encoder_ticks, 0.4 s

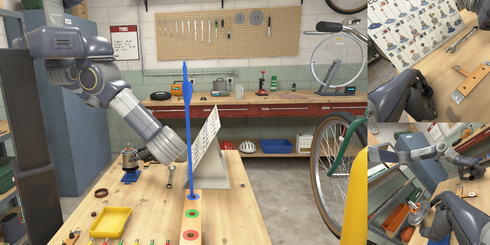R joints 60 47 -119 79 136 -64 -36, 263 -20 958, -80 52 -29, 54 84 0, 34, tips 15 14 124, 15 80 125, 6 45 63, -11 42 56, -22 42 51. L joints 41 58 -103 61 107 -44 -49, 500 111 861, -21 -13 -97, -53 85 0, 22, tips 17 -21 107, 17 -73 108, 7 -43 74, -10 -40 66, -21 -39 59. Torso joints 712. Base. Camera -221 -1005 1393, 60 76 -26, 78 -63 -3
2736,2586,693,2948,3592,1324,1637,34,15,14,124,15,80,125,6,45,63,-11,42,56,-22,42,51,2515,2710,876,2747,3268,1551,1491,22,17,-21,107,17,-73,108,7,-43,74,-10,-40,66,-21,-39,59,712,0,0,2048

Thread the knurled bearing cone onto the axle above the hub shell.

2736,2585,692,2949,3591,1325,1637,19,17,43,117,18,50,118,6,45,63,-11,43,55,-22,42,51,2515,2709,876,2747,3268,1551,1490,15,18,-26,107,18,-69,108,7,-43,74,-10,-41,66,-21,-39,58,712,0,0,2048
